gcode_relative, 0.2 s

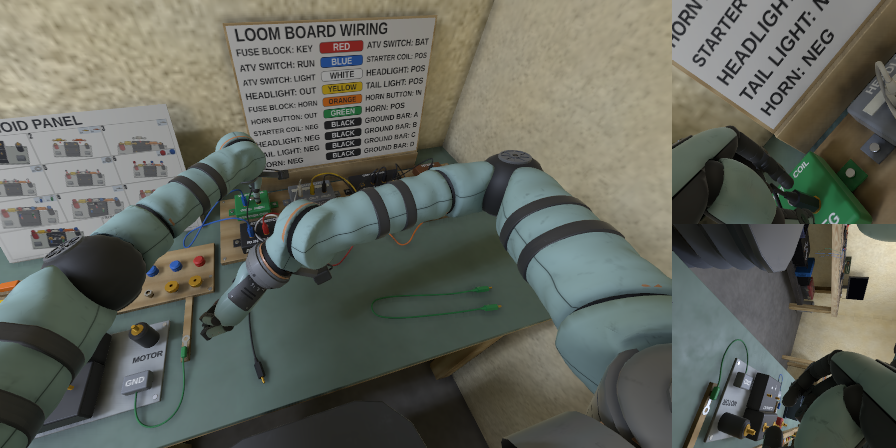R 342 91 145, 46 54 -70, -76 65 0, 12, tips 14 22 91, 14 57 92, 6 36 62. L 680 20 72, 0 5 -100, -100 -1 0, 13, tips 13 -22 105, 12 -57 105, 5 -37 62. Base. Head -16 43. Camera 120 -23 546, 64 -20 -74, -27 -96 2

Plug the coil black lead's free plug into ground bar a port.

T2 G91 G1 X-0.9 Y0.1 Z8.0 A0.0 B0.0 C0.0 S12.3
